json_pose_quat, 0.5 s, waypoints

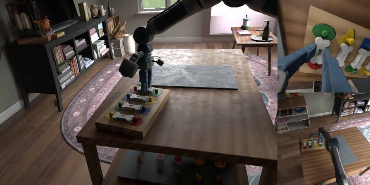R 753 47 51, 2 14 -99, 12 98 14, 23. Base. Camera 483 920 529, 29 -83 -47, -96 -28 -8
{"arm": {"position": [0.753, 0.047, 0.051], "rotation": [0.006, 0.063, 0.996, 0.070], "gripper": 0.023}, "base": [0.000, 0.000, 0.000]}

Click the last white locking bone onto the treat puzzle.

{"arm": {"position": [0.752, 0.047, 0.037], "rotation": [0.007, 0.070, 0.995, 0.066], "gripper": 0.001}}
